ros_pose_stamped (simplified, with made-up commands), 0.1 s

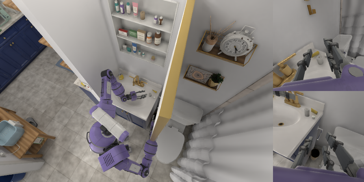R 539 77 924, 42 74 -53, 87 -50 -1, 42. L 497 367 998, 98 -1 -20, -1 -100 0, 48. Camera 291 -248 2448, 8 42 -90, 95 -30 -6
right_pose: {position: {x: 0.5387, y: 0.0768, z: 0.9239}, orientation: {x: -0.758, y: -0.436, z: -0.419, w: 0.246}}
right_gripper: {position: 0.0419}
left_pose: {position: {x: 0.4972, y: 0.3667, z: 0.9981}, orientation: {x: 0.773, y: -0.003, z: 0.634, w: 0.003}}
left_gripper: {position: 0.0481}

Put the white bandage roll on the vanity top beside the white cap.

right_pose: {position: {x: 0.5390, y: 0.0767, z: 0.9240}, orientation: {x: -0.758, y: -0.436, z: -0.418, w: 0.246}}
left_pose: {position: {x: 0.4973, y: 0.3667, z: 1.0001}, orientation: {x: 0.773, y: -0.005, z: 0.635, w: 0.007}}
